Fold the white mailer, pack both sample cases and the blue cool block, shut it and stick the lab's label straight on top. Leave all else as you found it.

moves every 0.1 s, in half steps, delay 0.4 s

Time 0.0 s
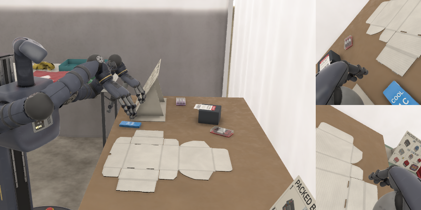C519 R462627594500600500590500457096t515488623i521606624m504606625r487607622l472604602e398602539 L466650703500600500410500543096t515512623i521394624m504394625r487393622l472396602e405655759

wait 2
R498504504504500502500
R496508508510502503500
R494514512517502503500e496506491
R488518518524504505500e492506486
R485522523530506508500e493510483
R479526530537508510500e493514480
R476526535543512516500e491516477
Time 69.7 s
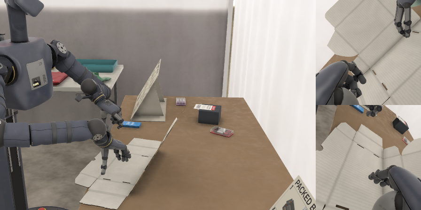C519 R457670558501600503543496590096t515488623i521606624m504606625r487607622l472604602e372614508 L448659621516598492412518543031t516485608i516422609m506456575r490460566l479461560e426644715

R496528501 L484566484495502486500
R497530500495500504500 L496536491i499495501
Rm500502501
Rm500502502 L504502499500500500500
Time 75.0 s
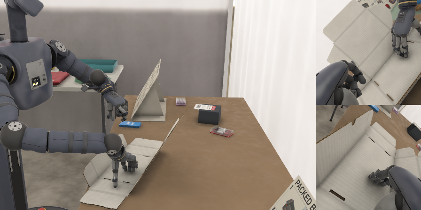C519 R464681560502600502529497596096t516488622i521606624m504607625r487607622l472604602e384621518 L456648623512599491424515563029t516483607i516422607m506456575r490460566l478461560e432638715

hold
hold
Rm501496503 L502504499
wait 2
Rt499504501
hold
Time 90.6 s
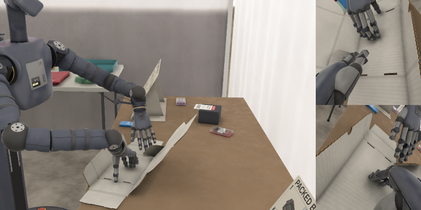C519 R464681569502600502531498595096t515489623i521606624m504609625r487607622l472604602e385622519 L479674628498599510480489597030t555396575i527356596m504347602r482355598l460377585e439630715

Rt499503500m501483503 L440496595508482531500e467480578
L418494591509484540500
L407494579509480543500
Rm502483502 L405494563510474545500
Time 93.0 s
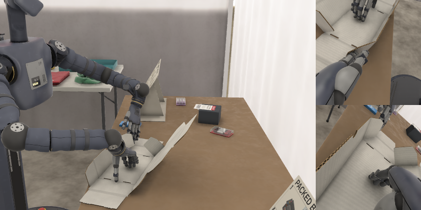C519 R464681569503600502531497595096t515490622i521606624m504602626r487607622l472604602e385622519 L455670650430572503466463586029t555396575i527357597m505348603r482355598l460377585e432626731

Rt501502500m501498501 L466494443506516505500
Rt501501500m501499502 L455498454507516507500
Rm500499502 L455502468506512505500i501499499e505500476
Rt501501501m500500502 L466506480505510504500i502500499
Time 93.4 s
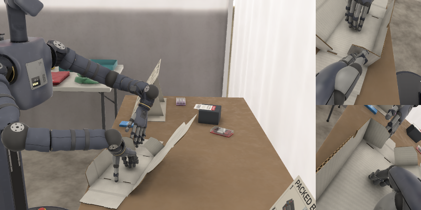C519 R464681569503600502531497595096t515491623i521606624m504602626r487607622l472604602e385622519 L461668640431571514479462590029t555396575i526358598m504346601r482355598l460377585e441626714

L481504491
Rm500501501 Li501501500
Rt501500500 Li500500501m501500500
Rt501500499m500502501
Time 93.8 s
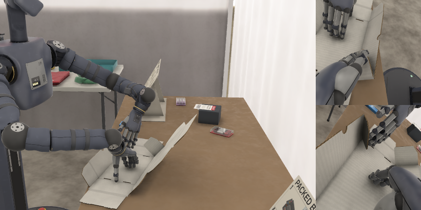C519 R464681569502600502531498595096t515492623i521606624m505603625r487607622l472604602e385622519 L454666629431567526491457590030t555396575i526356596m504347602r482355598l460377585e443627705

Rm500503501 L502504499m501500500
Li499500500
Rm500503501 Li500499499
Rm500504501
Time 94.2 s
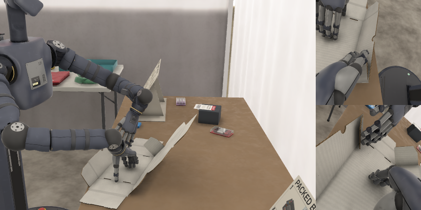C519 R464681569502600502531498595096t515492624i521606624m504603626r487607622l472604602e385622519 L450667628431566529494455589030t555396575i527356596m504347602r482355598l460377585e443627704

hold
hold
Rm500505500
hold
Rt502499500m499505500
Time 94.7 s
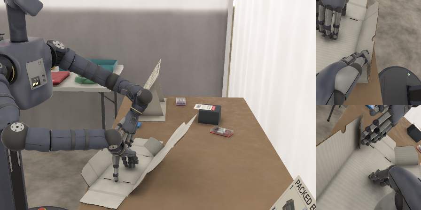C519 R464681568502600502531498595096t515492623i521606624m504604626r487607622l472604602e385622519 L450667628431566529494455589031t555396575i527355595m504346602r482355598l460377585e443627704

Rm499505500
Rm499506500
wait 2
Rm499507500 L508502501500500500500
L534498513496492498500
Rt503499500 L561496527494486495500
L562504549491482494500
Rm500507500 L545512566492480496500
Rm499508500 L514512578495476496500
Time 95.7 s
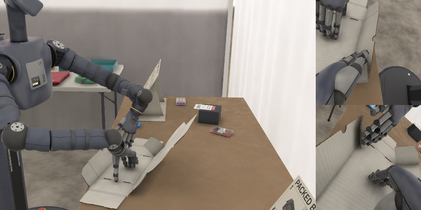C519 R464681568502600501531498595096t515493623i521606624m504605625r487607622l472604602e385622519 L451667628431567528493456589031t555396575i527355595m505346602r482355598l460377585e443627704

L494506578495478494500
L501500563493500483500
L520496545491524470500
L535494532489538461500
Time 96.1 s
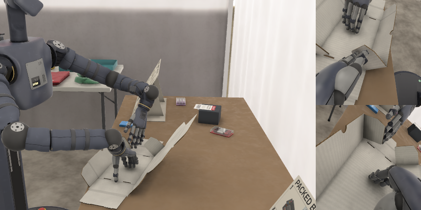C519 R464681568502600501531498595096t516493623i521606624m504605625r487607622l472604602e385621519 L461668639431571514479462590031t555396575i527355595m505346602r482355598l460377585e441626713

L540492528488542459500
Rm500502501 L541492530488544459500
Rm500500501 L539494531485544459500
Rm500498501 L539496531485544459500
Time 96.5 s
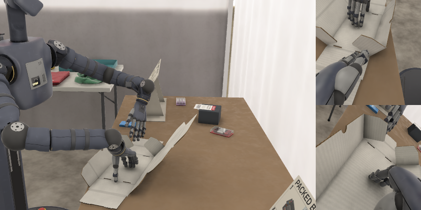C519 R464681568502600501531498595096t516492623i521606624m503609625r487607622l472604602e385622519 L462668651441580511475469592031t555396575i527355595m505346602r482355598l460377585e435624728

Rt501501501m500496502 L537496530488542459500
Rm501494502 L532496524491534467500
Rm501493502 L523498518492526476500
Rm501492502 L514502509496514488500e497490512
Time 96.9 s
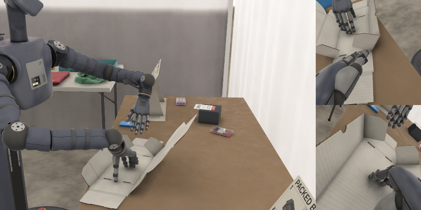C519 R464681569502600501531499595096t516491623i521606624m503613625r487607622l472604602e385621519 L472666659477596516502484599031t555396575i527355595m505346602r482355598l460377585e434621731

Rt500501500m501491502
Rt500502500m501491502 L503502498500500500500
Rm501490502
Rt500503501m501489502
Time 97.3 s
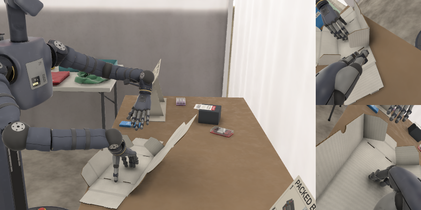C519 R464681569502600501531499595096t516490623i521606624m504612624r487607622l472604602e385622520 L478665664502599512522488597031t555396575i527355595m505346602r482355598l460377585e432620736

Rm501487503
Rm501486503
Rm501486503
Rt499503501m501485503
Rt499503500m502484503
Rm502483503
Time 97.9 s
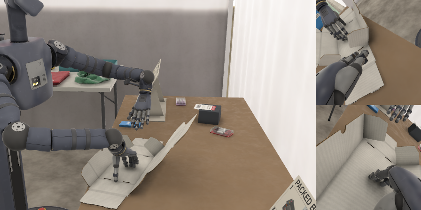C519 R464682569502600501531499595096t516489623i521606624m503611624r487607622l472604602e385622520 L478666664503599511522488597031t555396575i527355595m505346602r482355598l460377585e432619737

Rm502483503
Rm502482503
Rm501482503
Rt498503501m501482503
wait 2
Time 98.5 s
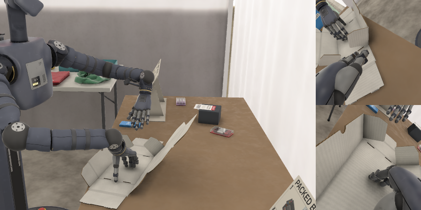C519 R464682569502600501531498595096t516489622i521606624m504610624r487607622l472604602e385622520 L478666664503599511522488597031t555396575i527355595m505346602r482355598l460377585e432619737

hold
Rt498503500
Rm502489502
Rt498504501m502490503
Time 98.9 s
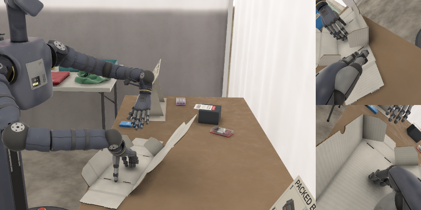C519 R464681569502600502531497595096t516489623i521606624m504604625r487607622l472604602e385622519 L478666664503599511522488597031t555396575i527355595m505346602r482355598l460377585e432619737

Rm502490503
Rm502491503
hold
Rm502492502
hold
Rt498502500m502493502
Rm502494502
hold
Rt498503500m501495502
hold
Rm501495502
Rt498503501m501495501
Rm501496501
hold
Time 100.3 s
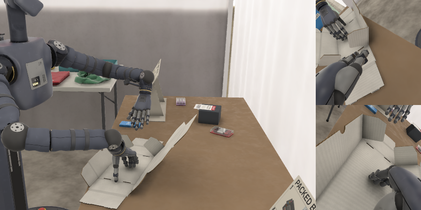C519 R464681569503600502532497595096t516491623i521606624m504604626r487607622l472604602e385622519 L478665664503599512522488597031t555396575i527355595m505346602r482355598l460377585e432619737

hold
Rm502497502
R494528495t498502500
Rm502498502
Lt501500500
Lt513510505i497506506m499510509r500502502
Lt523535522i493518517m498551524r501529519l501510509
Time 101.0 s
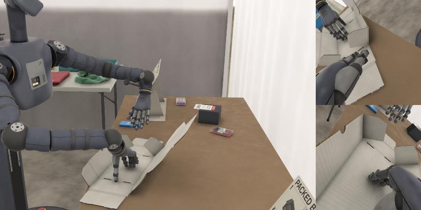C519 R464681569502600502532498595096t516491623i521606624m504605625r487607622l472604602e385622519 L478665664503599512522488597031t555396575i527355595m505346602r482355598l460377585e432619737

Rm501498501 Lt511565539i490526521m500594505r505579516l508547519
Lt475587545i491532521m502594465r507598478l516577497
Rt498501500m501499501 Lt445583529m503557453r506571450l516568469
Lt447555510r503527457l519534461
Rm501499502 Lt472528498i500505502r501504483l509506477
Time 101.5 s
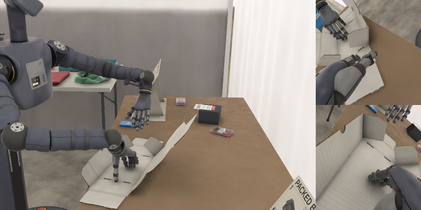C519 R464681569502600502532498595096t516491623i521606624m504605625r487607622l472604602e385622519 L478665664503599512522488597028t573415586i522366607m503378622r483372611l460383591e432619737

Lt491511497m500500494r500500497l501501492
Rm501500502 Lt494504499m500500496r500500495l501500495
Ll500500496
Lr500500498l500500498
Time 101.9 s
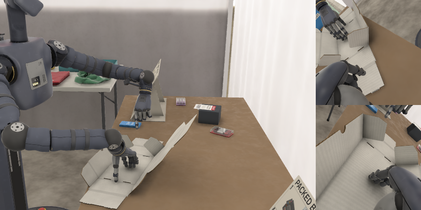C519 R464681569502600501532498595096t515491623i521606624m504605625r487607622l472604602e385622519 L478665664503599512522488597066t524506625i515393623m506456579r490460571l478461567e432619737

L504502492497500502500t499490501i500504501r500500499l500500499
L505504472485504506500t499488502i499511502
L507512451471510508500t500487501i500514501
Rm501501501 L509530447463512510500t500490497i500514496
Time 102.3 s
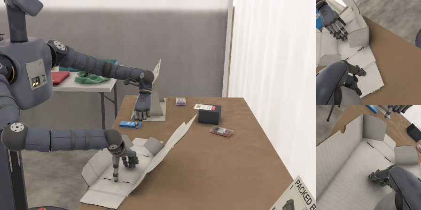C519 R464681568502600502532498595096t515492623i521606624m504605625r487607622l472604602e385622519 L478665664503599512522488597072t516512623i515394624m506456575r490460567l479461560e432619737

L510548456463510510500t500490491i500511490
L509556479476506508500t500488484i500512483
L508552497488502504500t501490485i501508486
Rm501501501 L505542504494500502500t500495491i500503492
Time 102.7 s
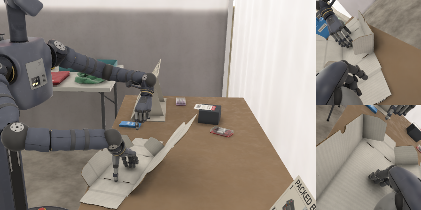C519 R464681568502600502532498595096t515492623i521606624m504606626r487607622l472604602e385622519 L479667656499600497527503596052t515499625i515408625m506456574r490460566l479461560e432622734

L503532500t500497498i500500501
L504522499t500499499i500501500
Rm501502501 L504516499i500501499
hold
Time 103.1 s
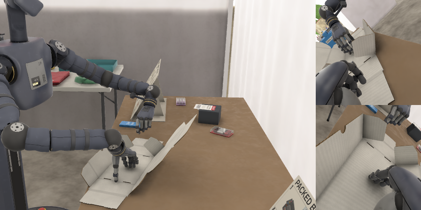C519 R464681568502600502532498595096t515492623i521606624m504606625r487607622l472604602e385622519 L480676652494598482530519593032t516486611i516422609m506456574r490460566l479461560e431629729

hold
hold
hold
hold
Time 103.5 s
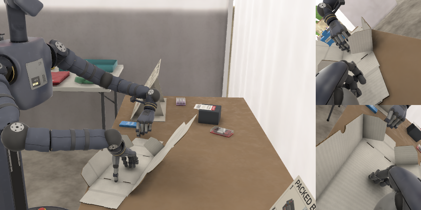C519 R464681568502600502532498595096t515492623i521606624m504606625r487607622l472604602e385622519 L480681652494598480530521593029t516483607i516423608m506456574r490460566l479461560e430631728

hold
hold
hold
Rm501503500
hold
hold
Rt499500500
hold
hold
hold
hold
hold
Rm501503501
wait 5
Rm500503501
hold
hold
Rm501504501
hold
hold
hold
hold
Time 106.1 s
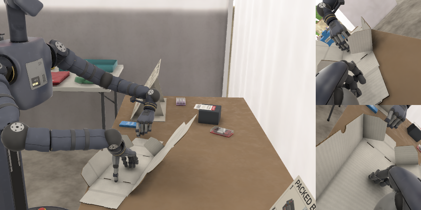C519 R464681568502600501531498595096t516492623i521606624m504606625r487607622l472604602e385622519 L480681652494598480530520593029t516483607i516423607m506456574r490460566l479461560e430631727

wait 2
L502518496
L500532493
L497526490
L499510488
L498506484
Rm500504500 L498506484
L498506487498500501500
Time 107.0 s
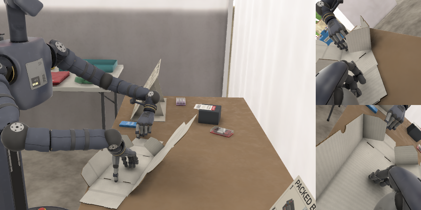C519 R464681568502600501532498595096t516492623i521606624m504606626r487607622l472604602e385622519 L479684652494598480530521593029t516483607i516423607m506456574r490460566l479461560e430633726

L499508488
hold
Rt500500501 L499506491
Rt500500501 L499502491t499498499
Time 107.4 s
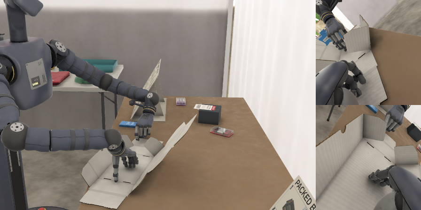C519 R464681568502600501532498595096t515492623i521606624m504606626r487607622l472604602e385622519 L479685649494598481530520593029t516483607i516423607m506456574r490460566l479461560e430633725

L499494491
Rt500500499 L499480488
Rt500500499m501505500 L498468487t500497498
Rm501506500 L497462482
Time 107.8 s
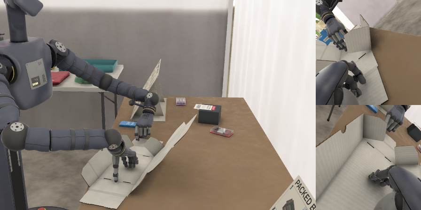C519 R464681568502600501531498595096t515492623i521606624m504606625r487607622l472604602e385622519 L479685649495598481529520593031t516485607i516423607m506456574r490460566l479461560e430633725

Rt500501501 L495464476t499496498
L493466473t499496498e510486500
L492468469t499495498
Rt500501500 L490474465
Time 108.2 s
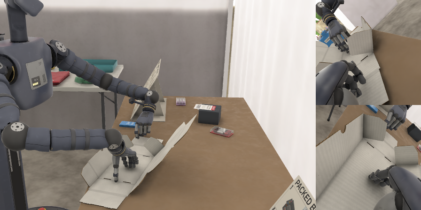C519 R464681568502600501531498595096t516492623i521606624m504606625r487607622l472604602e385622519 L479681649494598480529520593031t516486608i516423607m506456574r490460566l479461560e430632726

Rt500500499 L490478463
Rm500506501 L491486467
L494498475t499498499
Rt500501501 L502518499
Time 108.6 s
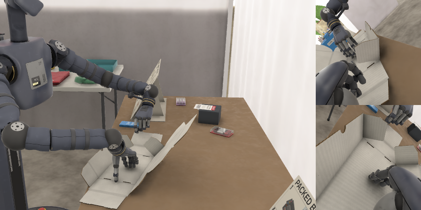C519 R464681568502600501531498595096t516492624i521606624m504606625r487607622l472604602e385622519 L478673646495598481529520593030t516484607i516423607m506456574r490460566l479461560e432629727

L512538523t499500500
Rm501505500 L518550542495500504500t499501500
Rt501500500 L519552543492500506500t499501500
L516554533t500501500
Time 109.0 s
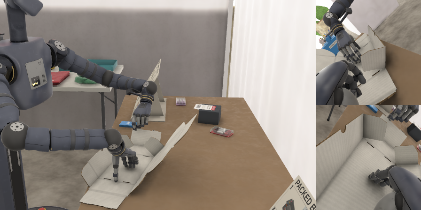C519 R464681568502600501532498595096t515493623i521606624m504607626r487607622l472604602e385622519 L476668641495598480529520593026t516481606i516423607m506456574r490460566l479461560e433628726

Rt500499499m500505499 L510554520t501502501
L504542505t501502501
L502526496
Rt501500501 L501512494
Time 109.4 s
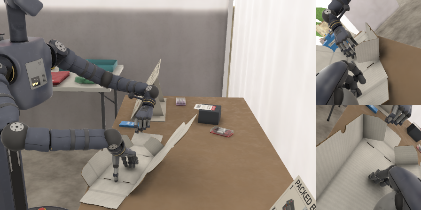C519 R464681568502600501532498595096t516493624i521606624m504607626r487607622l472604602e385622519 L478676648493597478529523593027t515481606i516423607m506456574r490460566l479461560e431631727

Rt501500501
hold
L504502499
Rt501500499m500502501
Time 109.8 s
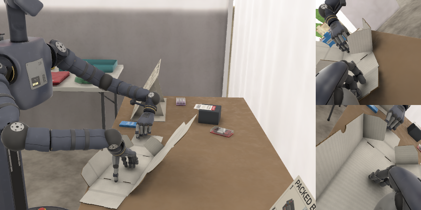C519 R464681568502600501531498595096t516493623i521606624m504607625r487607622l472604602e385622519 L479684650492597477529524592029t516483607i516423607m506456574r490460566l479461560e430633726

Rm500501501
Rm500499501
Rm500498501
Rm500497502
